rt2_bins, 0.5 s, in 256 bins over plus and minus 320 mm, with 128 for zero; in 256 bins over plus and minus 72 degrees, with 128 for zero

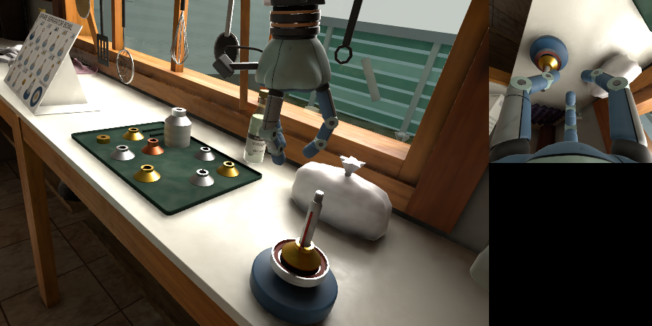R 537 -80 199, 20 -1 -98, 80 57 16, 38, tips 0 -27 147, 23 14 147, -23 13 146. Base. Camera 326 -442 351, 34 84 -41, 94 -30 16

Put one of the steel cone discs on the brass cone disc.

0 118 167 116 150 116 74 186 128 128 128 128 128 128 128 128 128 128 128 128
